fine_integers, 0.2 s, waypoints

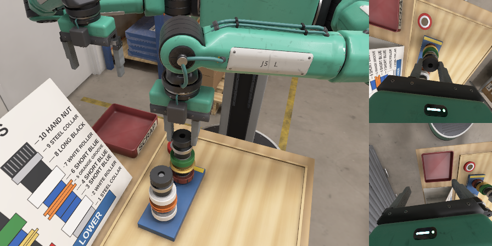R 471 -336 217, 0 0 -100, 0 100 0, 110. L 593 -92 168, 1 0 -100, -2 100 0, 40. Camera 1002 25 613, -70 -19 -69, -26 96 0
47073,-33630,21681,-5,-31395,-28,11000,59261,-9188,16765,-273,31356,33,3978

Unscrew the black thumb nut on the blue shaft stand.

47075,-33576,21711,-4,-31407,-9,11000,59177,-9060,16765,-7837,30499,14,2969
